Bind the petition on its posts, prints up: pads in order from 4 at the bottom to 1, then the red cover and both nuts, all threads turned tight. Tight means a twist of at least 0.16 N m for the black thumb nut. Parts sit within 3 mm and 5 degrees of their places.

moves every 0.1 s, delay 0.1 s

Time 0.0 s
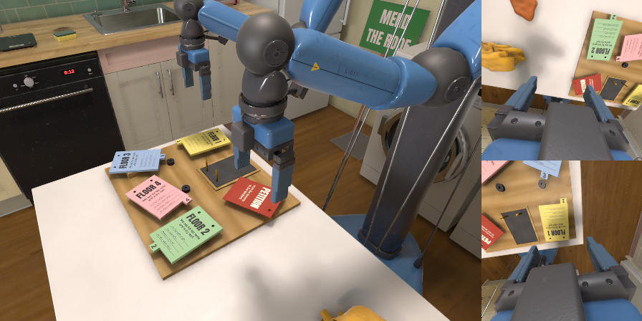C538 R468604465500600500443500582094e543571478 L509592353500600500443500582094e582555377

hold
B502497500
B508489500
B516479500
B522471500
B525466500
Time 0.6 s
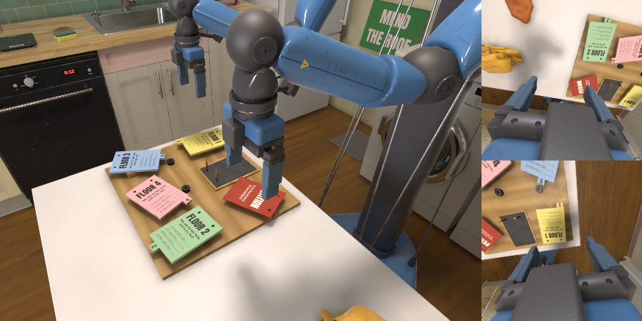C538 R462603467499600500443499582094e537571480 L503591355499600500443499582094e577555378

B526465500
B525467499
B520473500
B514482500
B506492500
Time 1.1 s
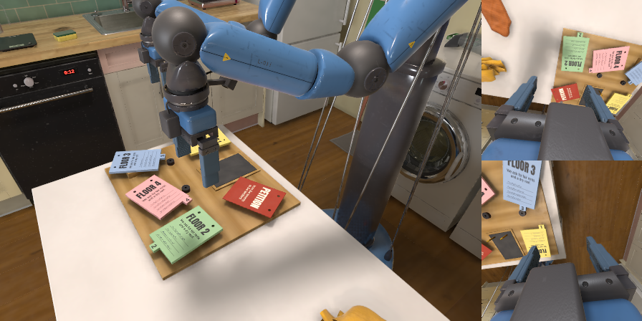C538 R439605475501600500443501582094e516571487 L479592363501600500443501582094e555555386

L505498498
hold
hold
hold
R498501501
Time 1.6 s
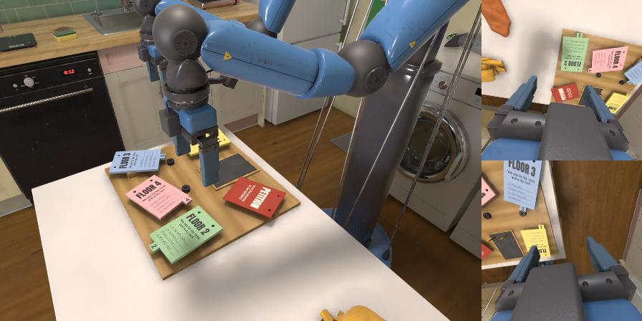C538 R439604475500600500443500582094e514571487 L480592362500600500443500582094e553555386

hold
hold
hold
hold
R500503489500503500460 L493495495499500503500
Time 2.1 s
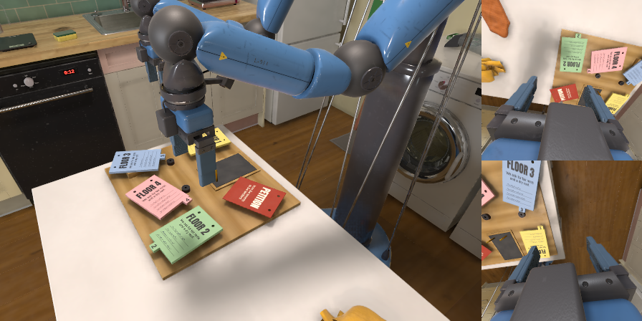C538 R438604475500600500443500582094e513571488 L479592363500600500443500582094e553555386

R497509476500506500460 L481490489497500508500
R496514461500511500460 L469485483495500515500
R497518450500516500500 L461482478493500520500
R501519444500520500500 L463481478493500520500
R506519442499523501460 L469483482494500516500
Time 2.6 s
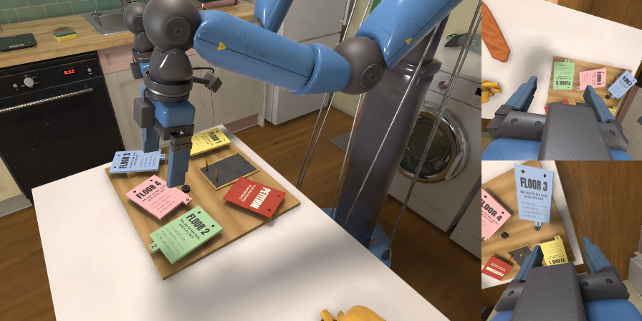C538 R438611456500600501461500592073e512569482 L465585354476597491444494582094e551553385

R511519443499525501471 L478487487496500510500
R514519444499526500500 L487492492498500505500
R517520445499527500500 L493496497
R521520446500528501500 L498499499500500501500
R525519447500527500500
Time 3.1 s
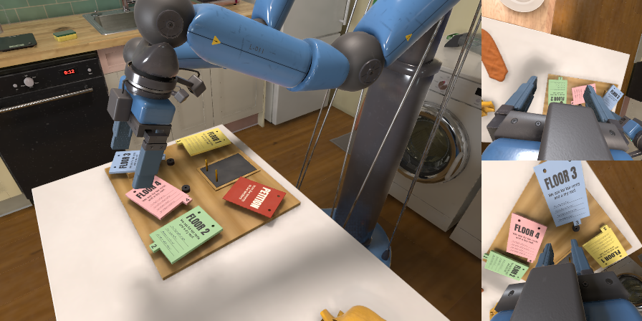C538 R445623425500600501510499600036e512567470 L456580349464592487445490583094e549550383

R529519449499526500500
R533518451499524501500
R535518455499521501500
R531517463499517500500
R526517472499512500500
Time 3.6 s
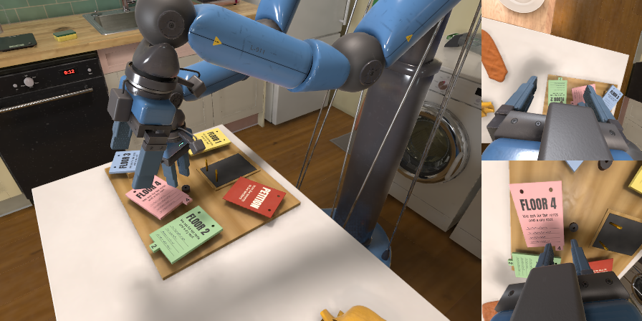C538 R463633398499600501552500585036e515564458 L456580349463592487445490583094e549551383

R516516483499507500500
R506514493499503500500
R501508499
R501503501500501500500
hold
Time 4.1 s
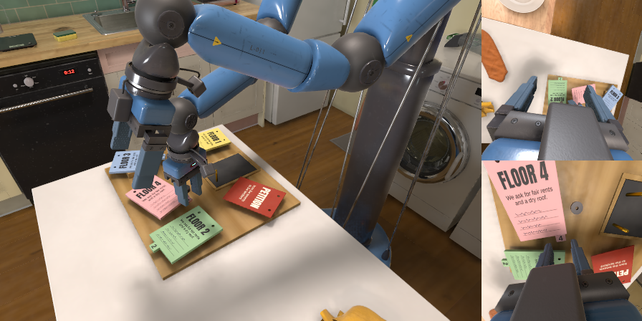C538 R469640391499600500560500580036e517562453 L456580349463592487445490583094e549551383

R500500500
hold
hold
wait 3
R500499501 L500499501
hold
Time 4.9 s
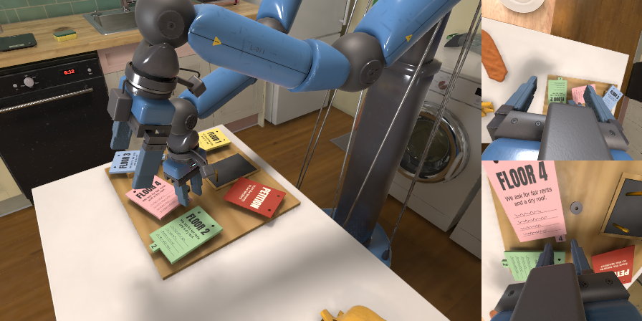C538 R469640392499600500561500580036e517562452 L456580349463592487445490583094e549551383

hold
hold
R499504501
R498508502
R498509501
R499508500
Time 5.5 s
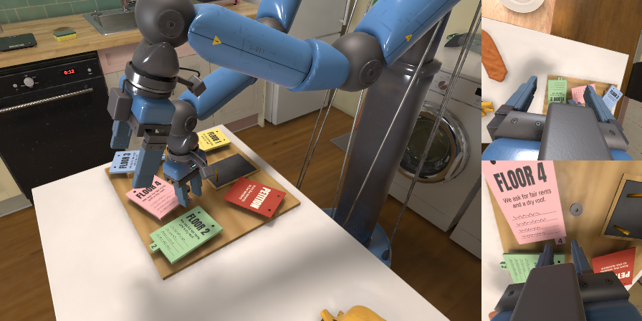C538 R468642392500600500561500579036e516561452 L456580349463592487445490583094e549551383

R500506500
R500504500
R500503500
hold
hold
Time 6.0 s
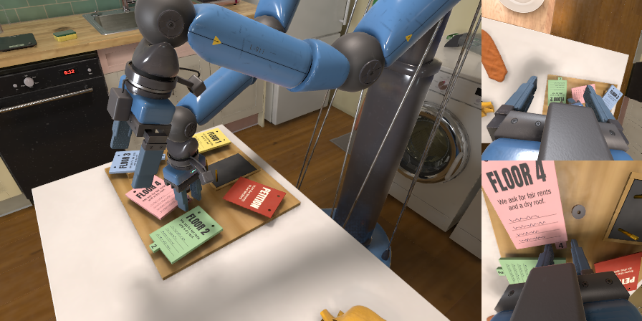C538 R468646392500600500561500579036e515560451 L456580349463592487445490583094e549551383

R501499500
hold
R500500500500500499464
hold
R500499500
hold
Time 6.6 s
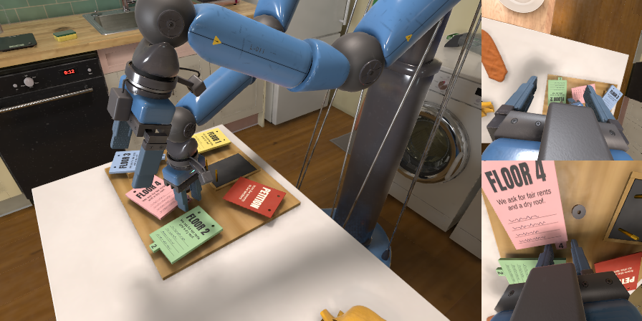C538 R468646392500600500561500579034e515560451 L456580349463592487445490583094e549551383

hold
hold
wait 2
R501487501
R502475504500498500500
R511474517500490501500
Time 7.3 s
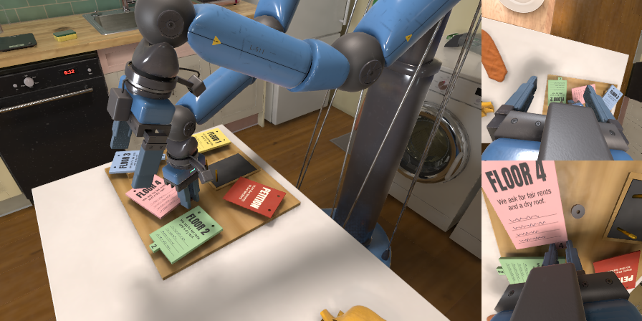C538 R468643392501600500561500579020e516561452 L456580349463592487445490583094e549551383

R521479533500482501500
R529488546500474500500
R533496553500466499500
R535500555501462500500
R534501553501461500500
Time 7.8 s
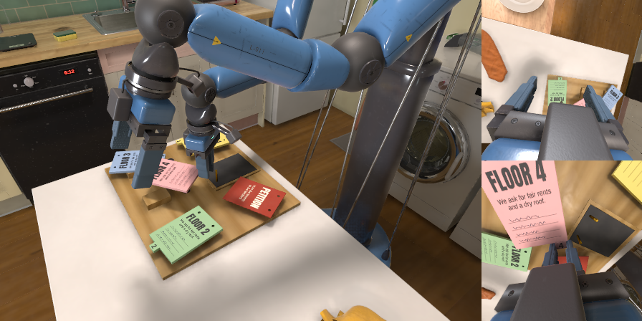C538 R480634411500600499524501597020e531574473 L456580349463592487445490583094e549551383

R534501553501461500500
R534501554501463500500
R531501550501469500500
R527501543501477500500
R518504529500486500500
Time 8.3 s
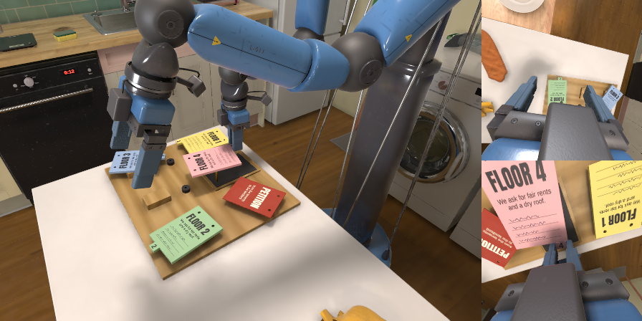C538 R498634440500600500456500590020e553578498 L456580349463592487445490583094e549551383

R510508515500493500500
R504506506
R501502502
hold
R500500500
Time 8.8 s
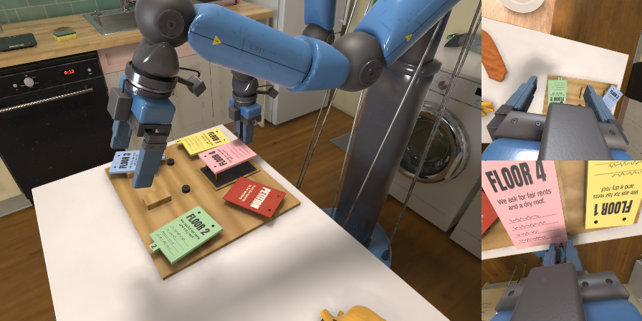C538 R503637449501600501444500583020e560577505 L456580349463592487445490583094e549551383

hold
hold
hold
hold
hold
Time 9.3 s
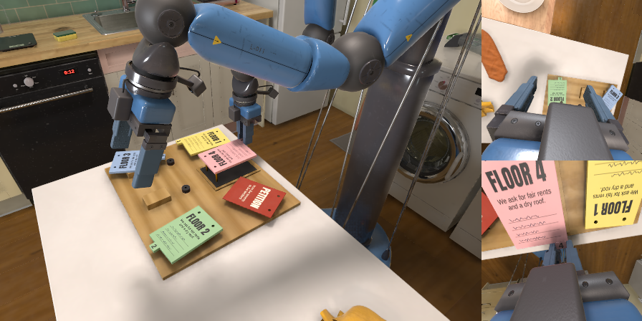C538 R503637449500600501444500583020e560577505 L456580349463592487445490583094e549551383

R501500500499499501500
hold
R501502500500499500500
R500504500
R500505500
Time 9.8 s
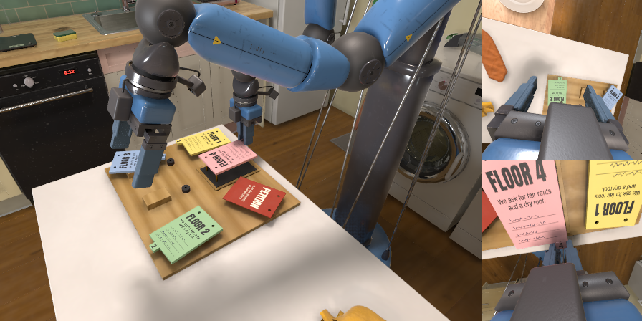C538 R503638449500600500443500582020e561577505 L456580349463592487445490583094e549551383

R500504500
R500503500
R500503500
R500503500
R500503500
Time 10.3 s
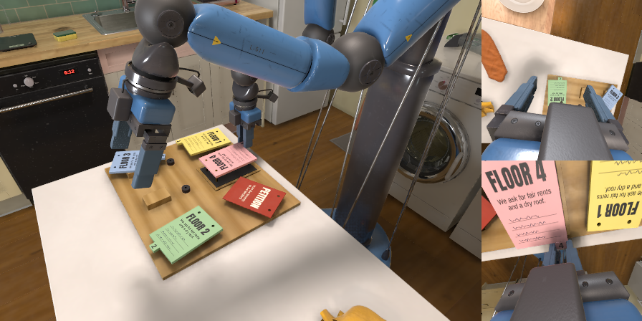C538 R503641449500600500443500582020e560577505 L456580349463592487445490583094e549551383

hold
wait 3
R501500501
hold
hold
R500501501
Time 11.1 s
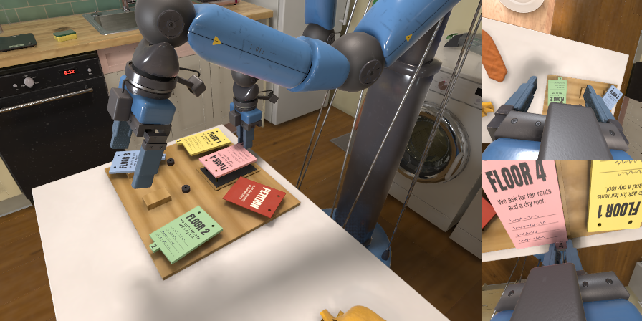C538 R503641450500600500443500582020e561577505 L456580349463592487445490583094e549551383

hold
R500500500
hold
hold
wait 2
R500501500
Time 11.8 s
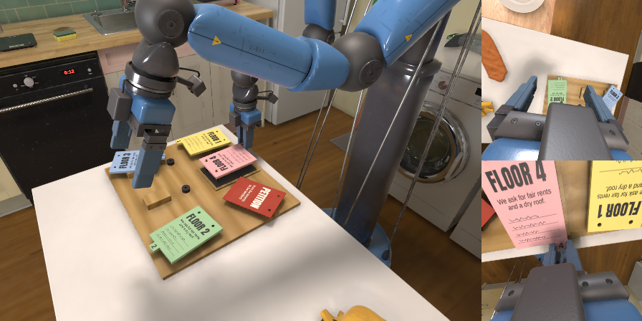C538 R503641450500600501443500582020e561577505 L456580349463592487445490583094e549551383

R500502500
hold
hold
hold
R500506500
R500513500
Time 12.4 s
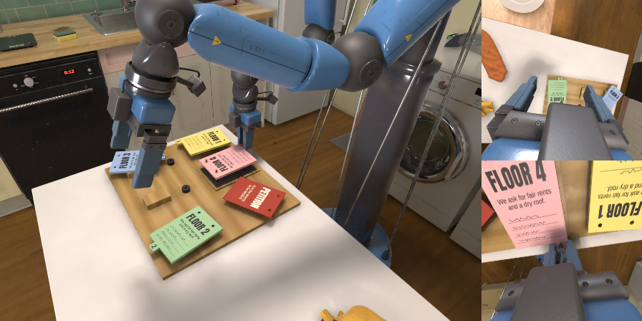C538 R503642450500600500443500582020e561577505 L456580349463592487445490583094e549551383

R501513500
R500510500
R500505500
hold
hold
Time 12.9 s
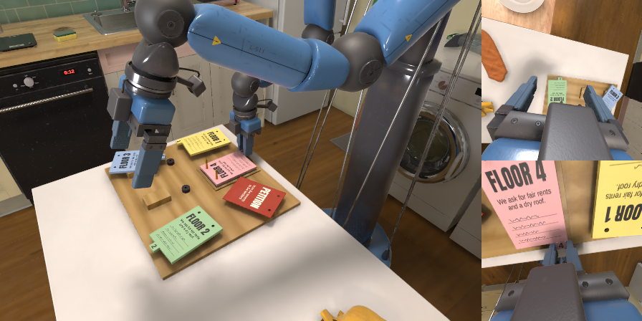C538 R503648450500600500443500582020e560577504 L456580349463592487445490583094e549551383

R500499500500500500516
hold
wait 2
R501500500
hold
hold
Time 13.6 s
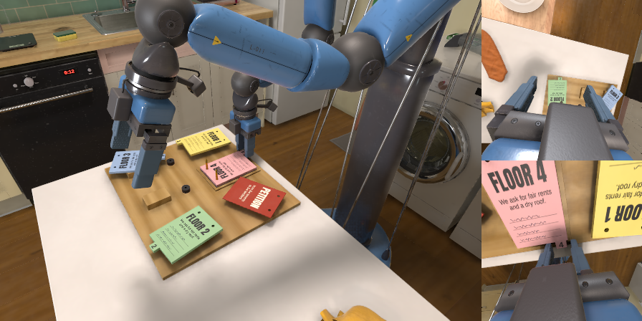C538 R503648450500600500443500582036e560577504 L456580349463592487445490583094e549551383

hold
R500488500
R497476500500502500500
R482472497500506500500
R464475494500509500500
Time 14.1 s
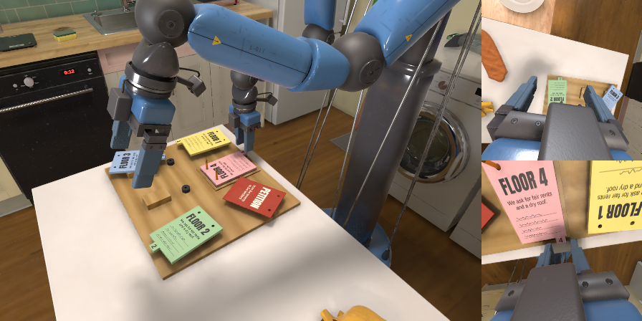C538 R502641450500600500445500584036e560577504 L456580349463592487445490583094e549551383

R449485492500512500500
R441495491500514500500
R439499490500515500500
R440500490500515500500
R440500490500515501500
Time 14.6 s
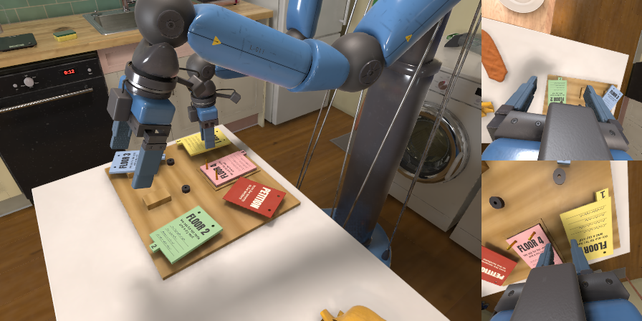C538 R472636444501600500468500595036e542578489 L456580349463592487445490583094e549551383

R442499491500514501500
R449501492500511501500
R459504493500508501500
R475509496
R491511499500502500500
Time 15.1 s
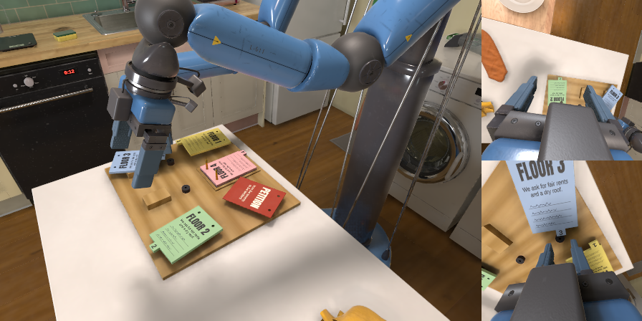C538 R444638439500600500489500599036e514569476 L456580349463592487445490583094e549551383

R499508500
R500503500500500501500
hold
hold
hold
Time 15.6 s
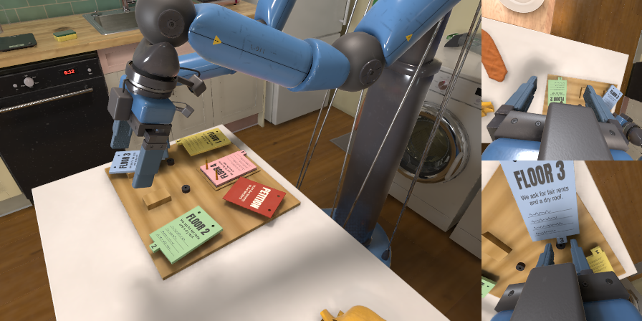C538 R443640439500600500489500599036e513569475 L456580349463592487445490583094e549551383

hold
hold
hold
R501503500
R501507501
R500509500
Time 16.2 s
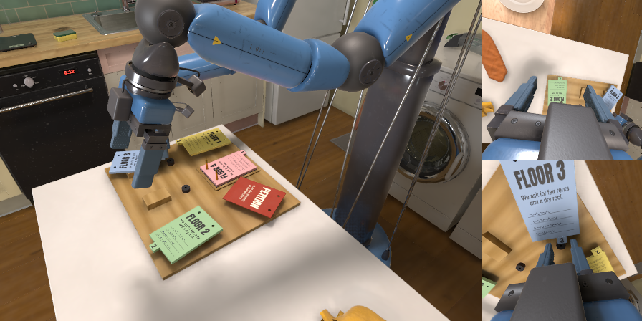C538 R443641439500600500489500599036e513569475 L456580349463592487445490583094e549551383

R500509500
R500507500
R500504500
R500502500
hold
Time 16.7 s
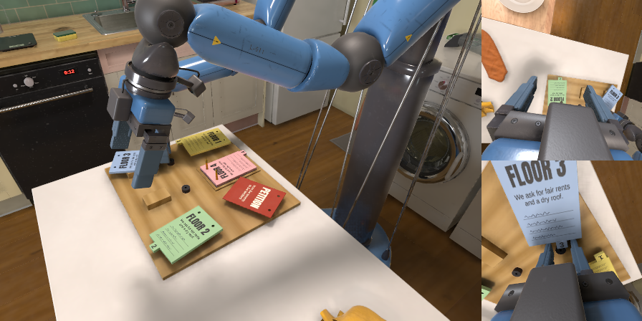C538 R443645439500600500489500599036e513569475 L456580349463592487445490583094e549551383

hold
hold
R500499500500500500464
hold
hold
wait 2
